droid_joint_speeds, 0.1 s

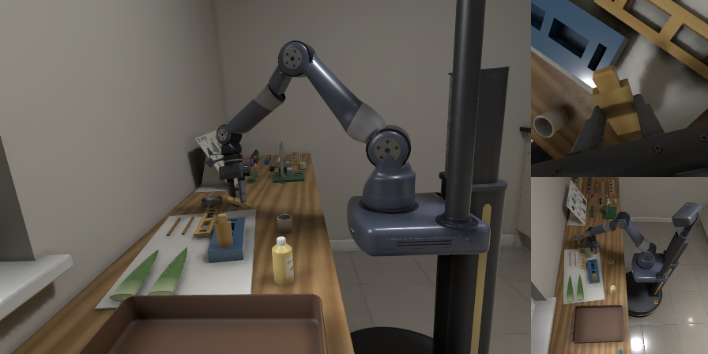R joints 18 49 76 12 65 100, 530 -107 910, -9 23 -97, 82 -54 -20, 39. Torso joints 522. Base. Camera 311 913 1233, 11 -97 -24, -99 -10 -8

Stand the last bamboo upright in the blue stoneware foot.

[0.15, -0.07, 0.07, 0.50, 0.18, -0.79, 0.75, 0.000, 0.000, 0.000, 0.00]
